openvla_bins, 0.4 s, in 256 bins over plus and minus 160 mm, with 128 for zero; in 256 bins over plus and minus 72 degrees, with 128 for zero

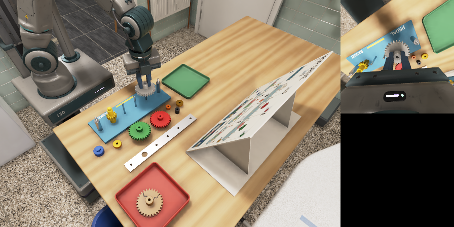R -90 -105 749, -1 61 79, 93 -28 22, 19. Base. Camera 617, 1 -63 -78

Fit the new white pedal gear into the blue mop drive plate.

128 131 132 128 128 128 0 128 128 128
